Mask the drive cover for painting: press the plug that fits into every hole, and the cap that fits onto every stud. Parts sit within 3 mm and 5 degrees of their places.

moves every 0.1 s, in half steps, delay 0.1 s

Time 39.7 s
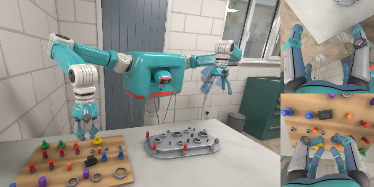C516 R451567357500600501407500536026t500480623i519500623m500520623r481500623e409489411 L602537427500600501413501450126t500573623i573500623m500427623r427500623e651495479

R460518499
R480516501498498500500
hold
R498500502500500500500
hold
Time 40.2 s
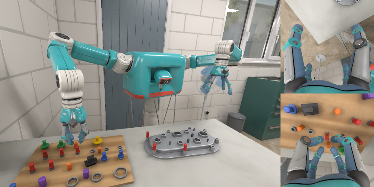C516 R446571357501600501406501534026t500480623i520500623m500520623r481500623e407489413 L602537427500600501413501450126t500573623i573500623m500427623r427500623e651495479

hold
hold
hold
R500498500
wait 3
R500506502
R502516502
R500524502
R498526500t500504500i495500500m500496500r504500500
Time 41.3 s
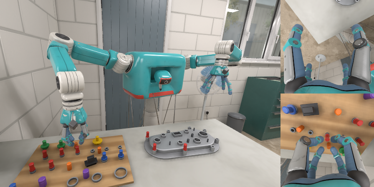C516 R446573357501600500406501534026t500480623i520500623m500520623r481500623e408490412 L602537427500600500413501450126t500573623i573500623m500427623r427500623e651495479

R498522502t500505500m500495500r505500500
R500516502t500505500i494500500m500495500r505500500
R500510502t500505500i494500500m500495500r505500500
R500506500t500505500i494500500m500495500r505500500
Rt500505500i494500500m500495500r505500500
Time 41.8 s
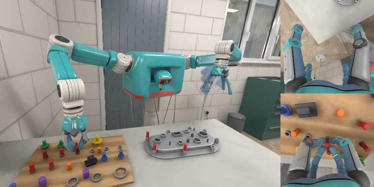C516 R446579357501600501406501535015t500486623i513500624m500515623r486500623e408492410 L602537427500600501413501450126t500573623i573500623m500427623r427500623e651495479

Rt500505500i494500499m500494500r506500500
Ri498500499m500499499r501500499
R500496502t500508495i486500492m500487492r513500492
R500488502t500515489i475500483m500476483r524500483
R500472502t500520485i469500475m500469476r531500476
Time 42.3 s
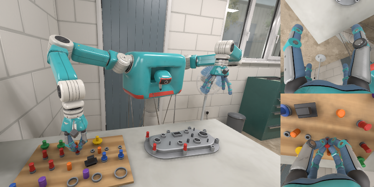C516 R446579357501600501406501535007t500491623i509500623m500511623r489500623e408492411 L602537427500600501413501450126t500573623i573500623m500427623r427500623e651495479

R508450505i470500476m500470477
R519432509
R543430519i471500477
R568440529
R588462534
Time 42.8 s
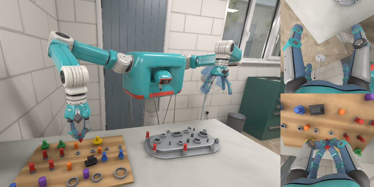C516 R453564360501600500406501534005t500492622i508500623m500511622r489500623e408487413 L602537427500600501413501450126t500573623i573500623m500427623r427500623e651495479

R598482539
R601494541
R599496541e535522452
R599498541502502498500e544520449
R601498543e550528445
